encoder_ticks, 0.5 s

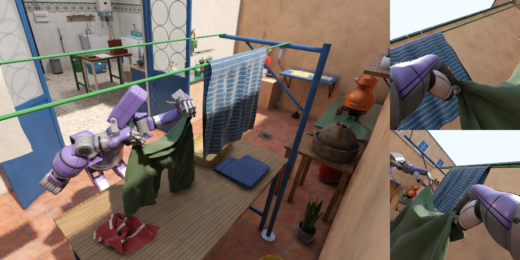R joints 133 52 -45 90 121 -56 -17, 540 -125 444, 36 67 -65, 29 58 76, 0, tips 15 49 120, 21 59 126, 2 55 125, -12 51 122. L joints 143 65 -55 112 75 -49 33, 544 179 470, 73 -39 -56, -49 27 -83, 0, tips 18 -45 121, 21 -59 126, 5 -53 124, -13 -51 121. Torso joints 261. Base. Camera 1250 -602 995, -56 66 -50, 75 66 4
3556,2645,1532,3077,3427,1415,1856,0,15,49,120,21,59,126,2,55,125,-12,51,122,3680,2783,1421,3317,2901,1488,2423,0,18,-45,121,21,-59,126,5,-53,124,-13,-51,121,261,0,0,2048

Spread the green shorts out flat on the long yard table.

3618,2611,1549,3020,3450,1408,1875,0,20,75,104,20,32,113,4,43,119,-12,51,122,3713,2758,1465,3267,2939,1493,2389,0,21,-76,103,19,-33,113,5,-44,119,-13,-51,121,261,0,0,2048
